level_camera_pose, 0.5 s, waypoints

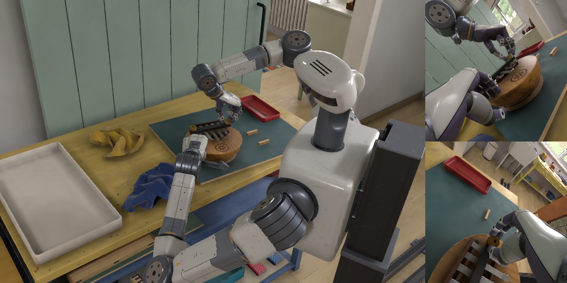R 84 828 1373, 0 100 0, 89 0 46, 17, tips 14 32 124, 24 63 125, 6 65 125, -10 43 56, -22 42 51. L -3 870 1213, 7 81 59, -10 59 -80, 30, tips 15 -24 124, 21 -69 125, 4 -69 126, -12 -70 122, -27 -72 109. Base. Camera 1748, 2 56 83, 100 -4 0
R521707593500600500589500546017t500500500i500500500m500500500r500500500l500500500 L499717553507581559490559420030t500500500i500500500m500500500r500500500l500500500 B500500500

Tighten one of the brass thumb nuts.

R521707593500600500597500523002t508519494i498494498m500491497r499500500l501499501 L499719553507582557490557419016i500500501m501510497
